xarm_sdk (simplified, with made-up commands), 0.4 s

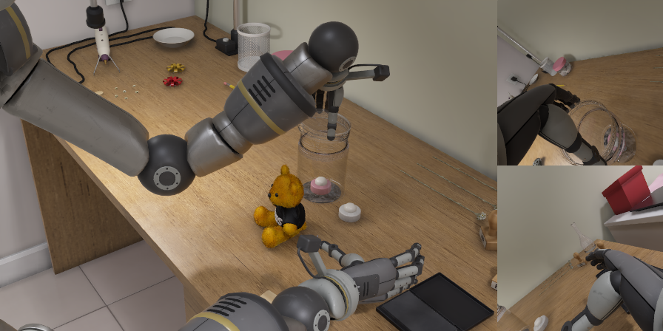R 760 179 93, -7 97 -22, 100 7 0, 81, tips 13 -26 94, 18 104 95, 3 105 95, -11 105 93, -25 101 75. L 680 441 149, 0 0 -100, 17 -99 0, 81, tips 13 11 103, 18 -89 104, 3 -89 105, -11 -86 103, -23 -82 89. Camera 710 -566 692, -14 83 -54, 99 16 -1
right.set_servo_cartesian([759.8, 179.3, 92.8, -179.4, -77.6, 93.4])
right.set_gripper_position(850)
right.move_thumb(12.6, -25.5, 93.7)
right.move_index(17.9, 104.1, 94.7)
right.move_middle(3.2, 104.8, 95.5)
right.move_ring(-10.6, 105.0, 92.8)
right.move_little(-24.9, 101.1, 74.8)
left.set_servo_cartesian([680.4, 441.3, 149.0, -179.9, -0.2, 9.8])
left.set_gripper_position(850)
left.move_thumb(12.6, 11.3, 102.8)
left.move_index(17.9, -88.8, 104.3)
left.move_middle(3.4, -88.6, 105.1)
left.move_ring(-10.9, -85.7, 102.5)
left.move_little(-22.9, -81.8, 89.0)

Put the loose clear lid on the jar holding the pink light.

right.set_servo_cartesian([759.9, 179.1, 92.9, -179.5, -77.6, 93.5])
right.move_thumb(12.6, -25.6, 94.3)
right.move_index(17.9, 104.3, 94.0)
right.move_middle(3.2, 104.8, 95.3)
right.move_ring(-10.7, 105.0, 92.4)
right.move_little(-24.9, 101.2, 75.1)
left.set_servo_cartesian([680.3, 441.4, 139.1, -180.0, -0.2, 9.8])
left.set_gripper_position(764)
left.move_thumb(12.6, -4.8, 107.0)
left.move_index(17.0, -81.6, 106.8)
left.move_middle(3.8, -84.5, 106.0)
left.move_ring(-10.8, -84.6, 102.7)
left.move_little(-23.1, -83.1, 88.5)
